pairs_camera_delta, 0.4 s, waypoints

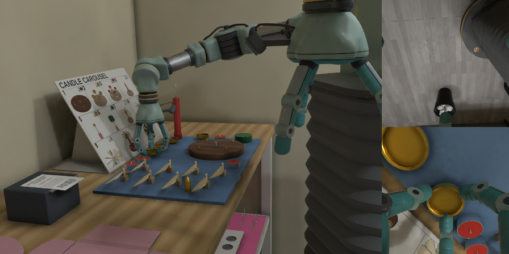R -122 70 1292, 5 97 23, 15 22 -96, 37, tips 0 -26 146, 23 13 146, -23 14 146. L 173 5 537, 4 97 23, -15 -22 96, 142, tips 0 82 147, 71 -41 147, -71 -41 147. Base. Camera 389, -4 -97 -23

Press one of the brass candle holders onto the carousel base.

R: position x=+52 y=-43 z=-18 rotation rx=+0.0 ry=+0.0 rz=+0.1 grip=-15 thumb thumb_x=+0 thumb_y=+31 thumb_z=-17 index index_x=-38 index_y=-22 index_z=-28 middle middle_x=+38 middle_y=-24 middle_z=-29 | L: position x=+0 y=+0 z=+0 | base forward=+0 left=+0 turn_left=+0.0
